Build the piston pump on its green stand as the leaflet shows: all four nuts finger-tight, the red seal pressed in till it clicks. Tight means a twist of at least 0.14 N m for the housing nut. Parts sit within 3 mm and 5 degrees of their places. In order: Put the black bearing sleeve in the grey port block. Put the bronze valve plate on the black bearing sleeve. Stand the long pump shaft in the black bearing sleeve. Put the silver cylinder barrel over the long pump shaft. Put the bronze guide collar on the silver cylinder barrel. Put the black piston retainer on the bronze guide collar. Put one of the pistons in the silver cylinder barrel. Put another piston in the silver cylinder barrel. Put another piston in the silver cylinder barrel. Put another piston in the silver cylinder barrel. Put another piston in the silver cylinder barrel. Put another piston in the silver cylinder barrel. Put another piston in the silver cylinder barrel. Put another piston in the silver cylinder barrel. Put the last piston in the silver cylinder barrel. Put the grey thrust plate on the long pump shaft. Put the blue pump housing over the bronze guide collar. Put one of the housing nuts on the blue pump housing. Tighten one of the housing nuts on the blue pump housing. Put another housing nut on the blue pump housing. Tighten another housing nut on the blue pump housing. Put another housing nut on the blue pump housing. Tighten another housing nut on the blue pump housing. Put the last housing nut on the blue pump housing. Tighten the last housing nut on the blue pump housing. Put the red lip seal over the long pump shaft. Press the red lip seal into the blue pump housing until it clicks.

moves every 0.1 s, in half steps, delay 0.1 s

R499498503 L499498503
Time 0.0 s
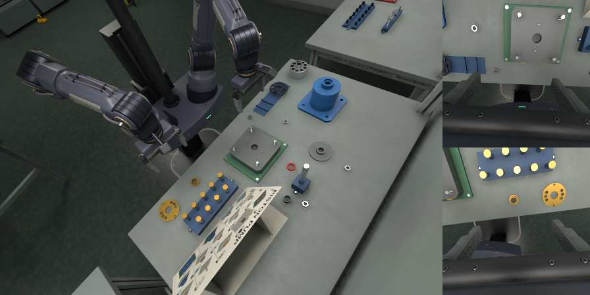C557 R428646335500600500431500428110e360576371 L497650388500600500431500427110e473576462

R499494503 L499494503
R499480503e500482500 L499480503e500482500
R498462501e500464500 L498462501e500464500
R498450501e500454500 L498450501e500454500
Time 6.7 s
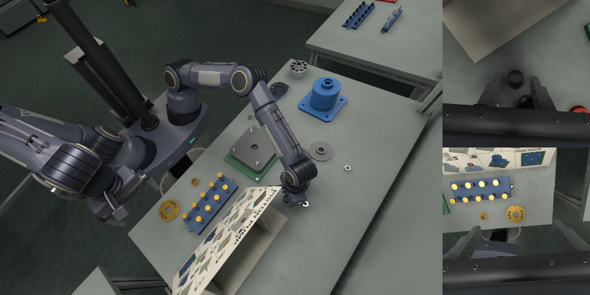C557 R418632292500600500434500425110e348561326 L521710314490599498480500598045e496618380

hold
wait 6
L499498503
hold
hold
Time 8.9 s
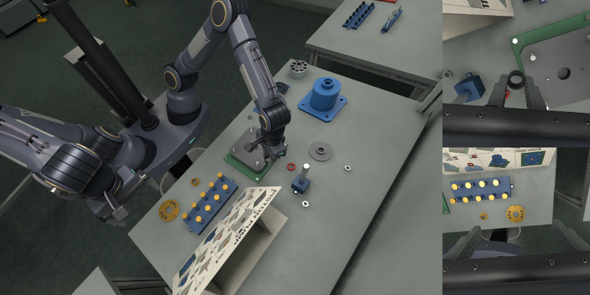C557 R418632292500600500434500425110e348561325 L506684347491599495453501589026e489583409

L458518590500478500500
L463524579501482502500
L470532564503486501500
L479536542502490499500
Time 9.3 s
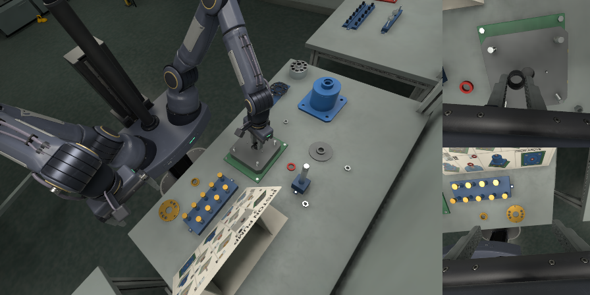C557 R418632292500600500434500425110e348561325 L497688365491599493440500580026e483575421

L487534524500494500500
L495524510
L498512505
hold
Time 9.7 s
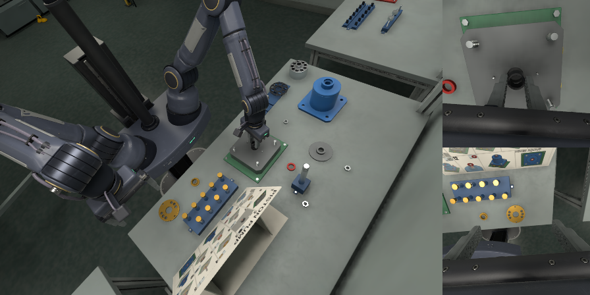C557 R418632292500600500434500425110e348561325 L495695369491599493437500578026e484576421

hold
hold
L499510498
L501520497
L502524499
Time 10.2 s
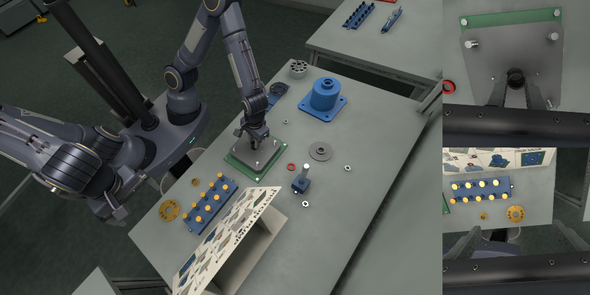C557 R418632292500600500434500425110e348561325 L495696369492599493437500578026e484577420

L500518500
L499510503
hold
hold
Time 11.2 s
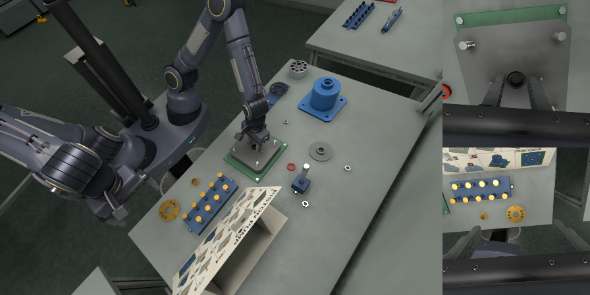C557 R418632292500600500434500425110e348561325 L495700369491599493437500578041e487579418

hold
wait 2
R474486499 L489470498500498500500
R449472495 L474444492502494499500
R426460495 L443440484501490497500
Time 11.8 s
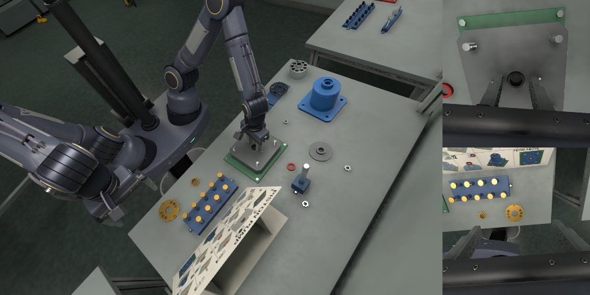C557 R413629292500600500434500425110e344561329 L493694368492599493436500577040e483575420

R419456493 L418456474501486497500
R421456493 L406478468502482499500
R430460494 L403496467502482499500
R441466496 L400506466502482499500
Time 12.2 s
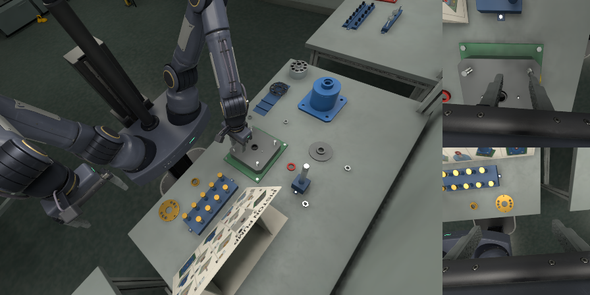C557 R399621290500600500434500425110e337561337 L477688362494600494428500570040e476570417

R450472497 L400512464501480497500
R465480498 L405514460502480499500
R478488499 L405514454502482499500
R490494502 L407514449502480499500
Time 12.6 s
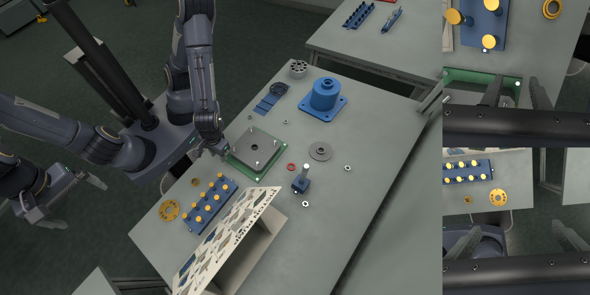C557 R390616289500600500434500425110e333562342 L456691353496600495419500559040e467569403

L410514445502480499500
R499498503 L411514443502480499500
L412514440502482499500
L416514439502482499500
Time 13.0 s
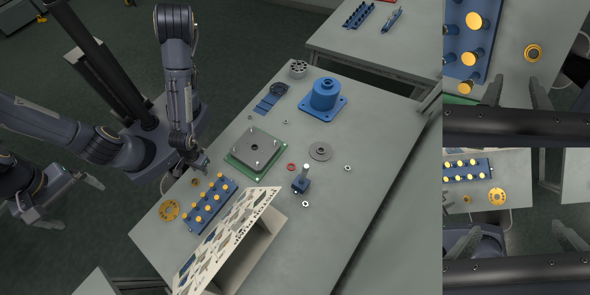C557 R389615289500600500434500425110e332562343 L434695339498600497411500545040e451572383

L420514438502482499500
L419514436502480499500
L419514436502482499540
L424514436500482500540
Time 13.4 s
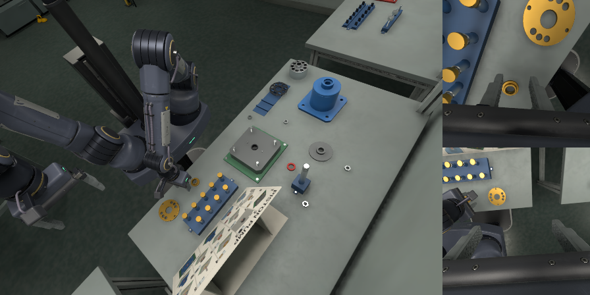C557 R389615289500600500434500425110e332562343 L419698327499600499406500533040e441576373

L429512439500484500540
L440510447502486499540
L455508459500488500540
L469504473500492500540
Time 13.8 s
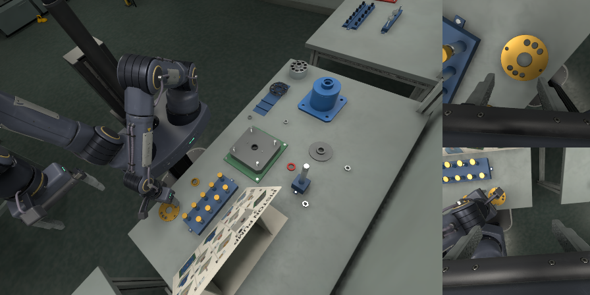C557 R389615289500600500434500425110e332562343 L405701314500600500403500522073e430584363

L479502484500496500530
L491500493
L497500499
hold
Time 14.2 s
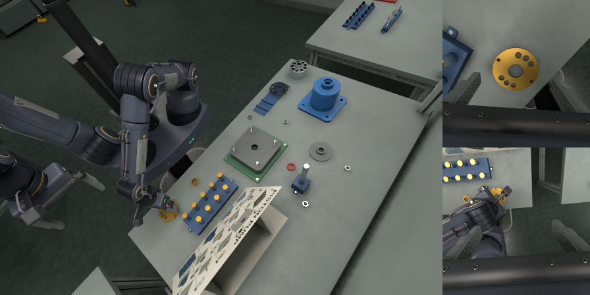C557 R389615289500600500434500425110e332562343 L401701310500600500402500519110e426588361

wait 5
R500498506
hold
L501498504
hold
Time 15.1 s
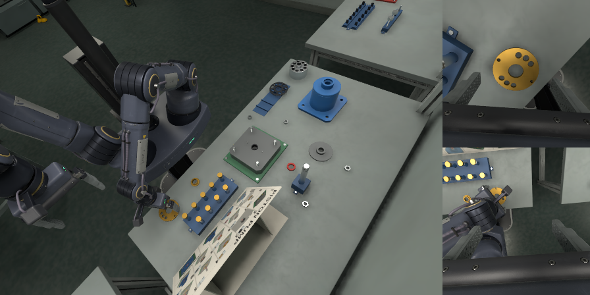C557 R389615289500600500434500425110e332562343 L402701310500600500402500519110e426588361

hold
L501518502
L501536502
R499498503 L501544504
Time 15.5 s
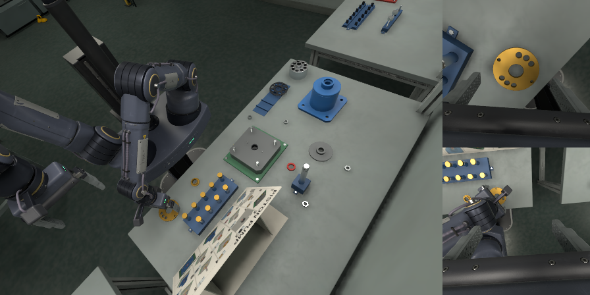C557 R389615289500600500434500425110e332562343 L402703310500600500402500519110e426588360

L501540504
L501530504
L501520502
hold
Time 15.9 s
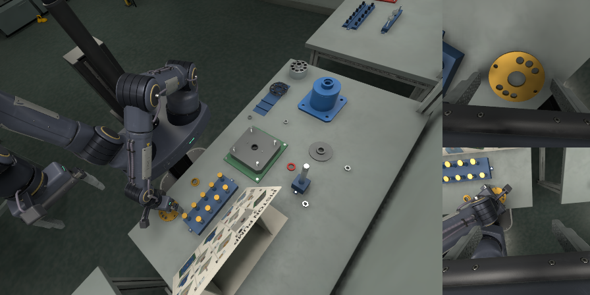C557 R389615289500600500434500425110e332562343 L402711310500600500402500519110e425593356

hold
hold
L499498504500500500468
hold
L499500503
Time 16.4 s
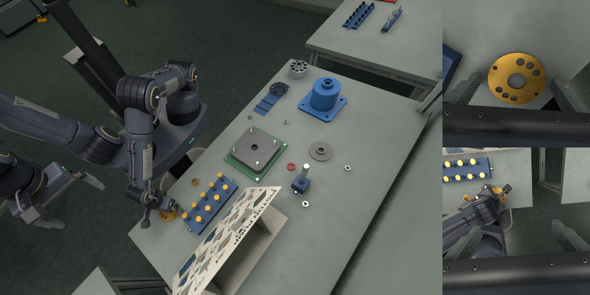C557 R389615289500600500434500425110e332562343 L402712311500600500402500519110e425594356

hold
hold
L501498502
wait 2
L506464504
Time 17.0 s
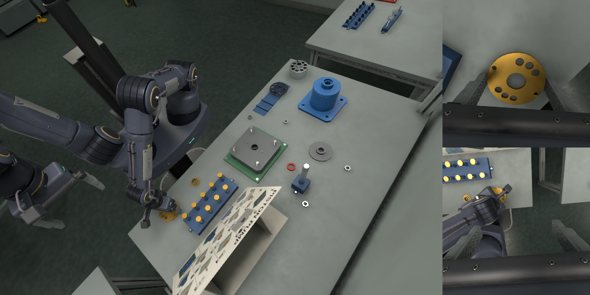C557 R389615289500600500434500425110e332562343 L402713311500600500402500519090e424594356

L512430510
L531410521
L550412533
L567426544
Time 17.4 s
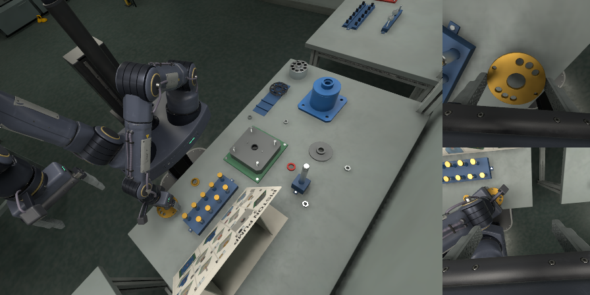C557 R389615289500600500434500425110e332562343 L405701313500600500402500519090e428586362

L579442552500500500500
L589456557
L594468560
L594480560
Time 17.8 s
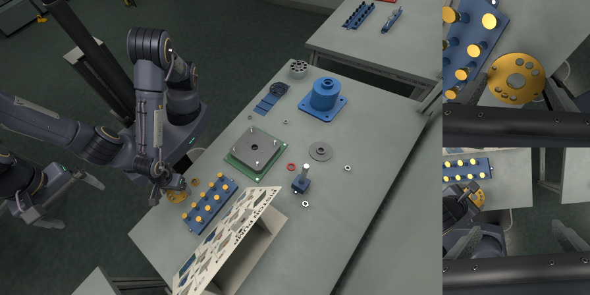C557 R389615289500600500434500425110e332562343 L422688323500600500402500520090e441574376

L596486559
L594490560500498500500
L595494563
L597498563
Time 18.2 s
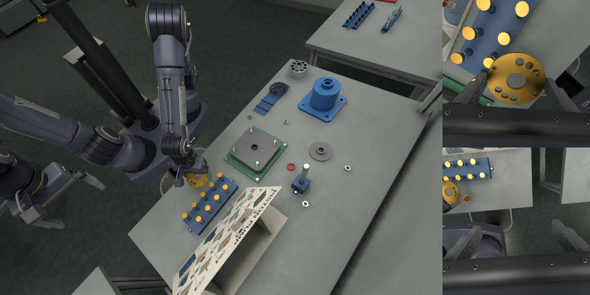C557 R389615289500600500434500425110e332562343 L444685337499600500402500519090e455568391

L596500561
L596502561
L595504561
L592506560
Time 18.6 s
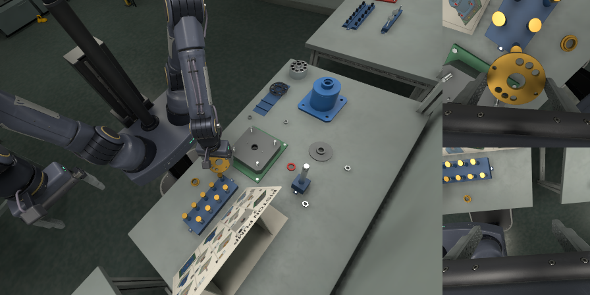C557 R389615289500600500434500425110e332562343 L463685348499600500402500519090e462567400

L594510560
L594516560
L586520556
L571528544
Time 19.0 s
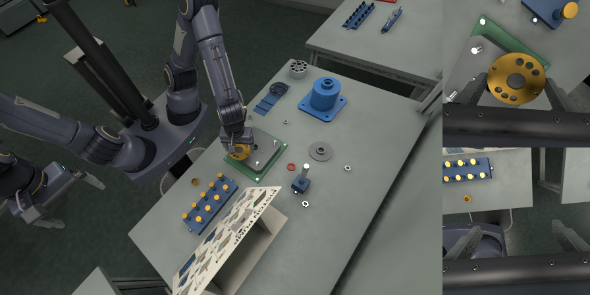C557 R389615289500600500434500425110e332562343 L483688361499600500402499519090e470569409

R499498503 L555532533
L528528520
L512522510
hold
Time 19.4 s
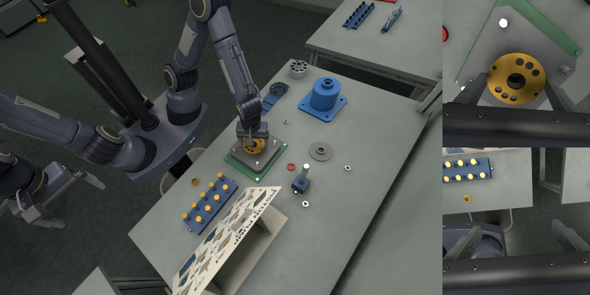C557 R389615289500600500434500425110e332562343 L495695368499600500402499519090e477572410

L501502502
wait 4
L498496501
L496496499
hold
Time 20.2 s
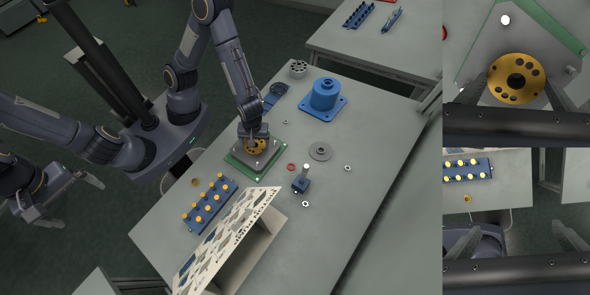C557 R389615289500600500434500425110e332562343 L495697369500600500402500519090e478573409

L498498501
hold
hold
L499506503500498500500
L499514503
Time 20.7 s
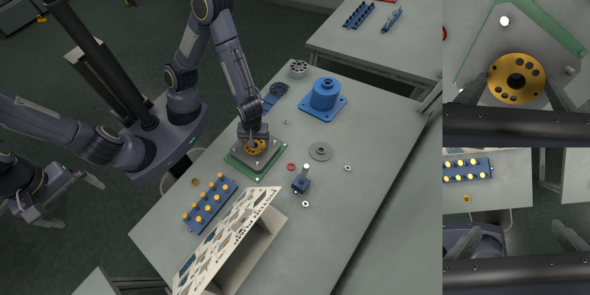C557 R389615289500600500434500425110e332562343 L495697369500600500402500519090e478573409

L499514503
L501510502
hold
L499500503
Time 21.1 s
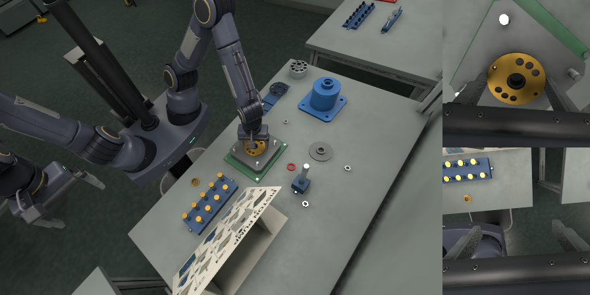C557 R389615289500600500434500425110e332562343 L495700369500600500402500518090e479575407

hold
hold
L498500501500500500514
L498500501500500500512
hold
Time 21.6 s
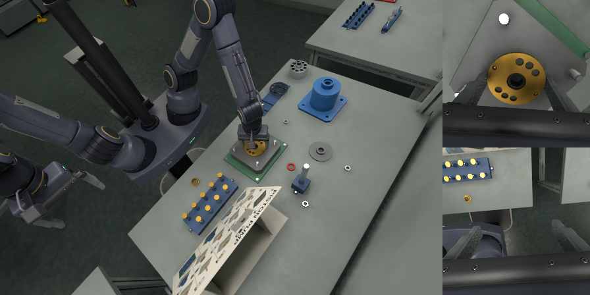C557 R389615289500600500434500425110e332562343 L495700369500600500402500518090e479575407

hold
hold
hold
hold
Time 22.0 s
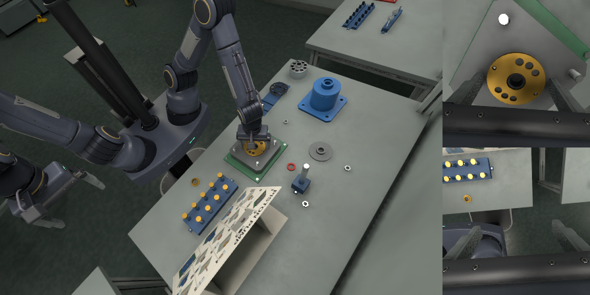C557 R389615289500600500434500425110e332562343 L495700369500600500402500518102e479575407

hold
L508472493
L517442483500498500500
L533428467500496500500
L544430452500494500500
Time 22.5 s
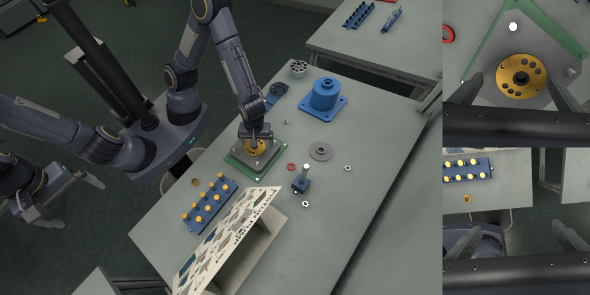C557 R389615289500600500434500425110e332562343 L498692366500600500401500517102e477573410

L554434442500494500500
L558440438500494500500
L560446438500492500500
L562448435500492500500
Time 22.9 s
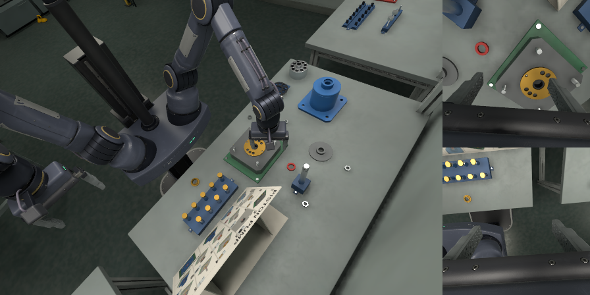C557 R389615289500600500434500425110e332562343 L510679354500600500401500512102e478573409

L561450433499494498500
L561452433499494498500
L560456438499492498500
L559460440500492500500
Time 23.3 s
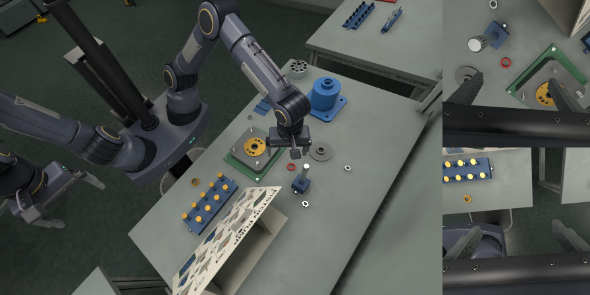C557 R389615289500600500434500425110e332562343 L524668339500600500400500507102e481579400

L549468448500494500500
L539474460497496499460
L528480473497496499460
L518488485499498498460
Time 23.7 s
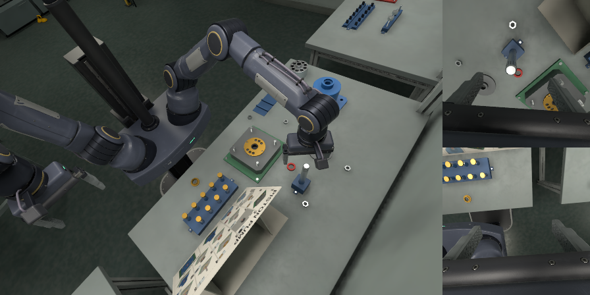C557 R389615289500600500434500425110e332562343 L534661328500600500400500502102e486590389

hold
L502498499
L501498502500500500460
L499498503500500500469
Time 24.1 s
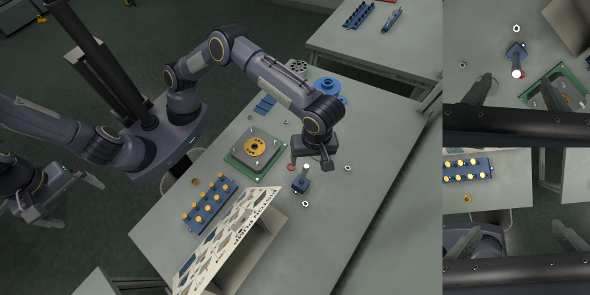C557 R389615289500600500434500425110e332562343 L535661327500600500400500502069e486591388

hold
hold
hold
L500520500
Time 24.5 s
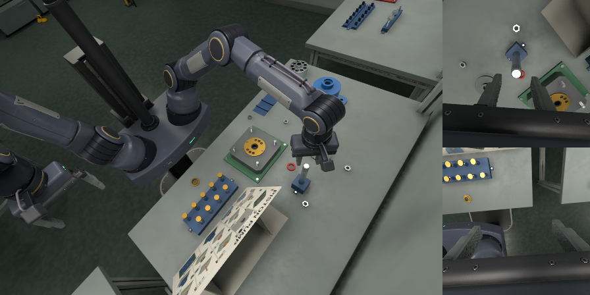C557 R389615289500600500434500425110e332562343 L535661327500600500400500502045e486591388

L500542500
L499554503
L499548503
L498536501
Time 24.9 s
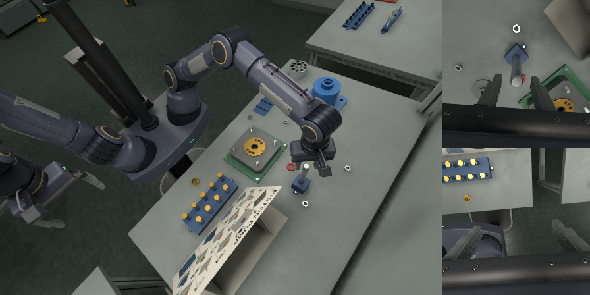C557 R389615289500600500434500425110e332562343 L535670327500600500400500502045e487593387

L498524501
L499512503
hold
hold
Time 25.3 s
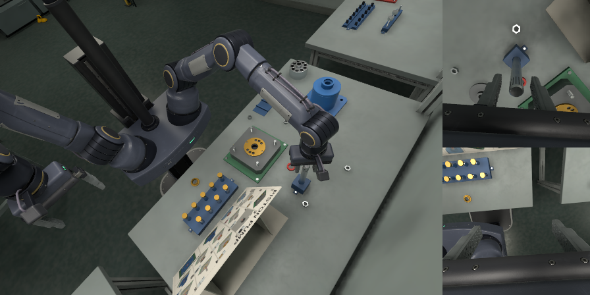C557 R389615289500600500434500425110e332562343 L535675327500600500400500502045e488595386

L499498503500500500464
hold
hold
hold
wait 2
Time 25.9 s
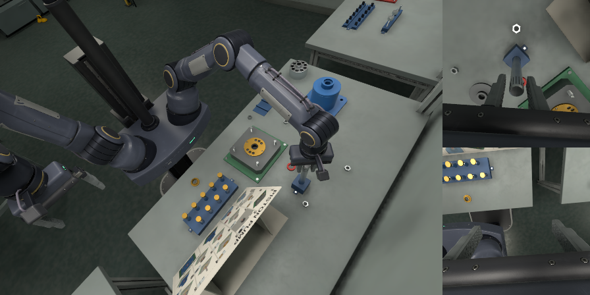C557 R389615289500600500434500425110e332562343 L535675327500600500400500502020e488595386

hold
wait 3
L500464500
L498426501
L495396504
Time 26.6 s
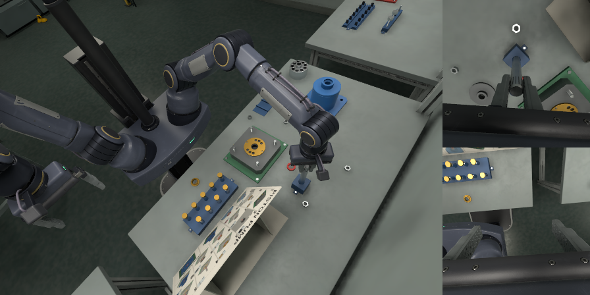C557 R389615289500600500434500425110e332562343 L535673327500600500400500502019e488595386

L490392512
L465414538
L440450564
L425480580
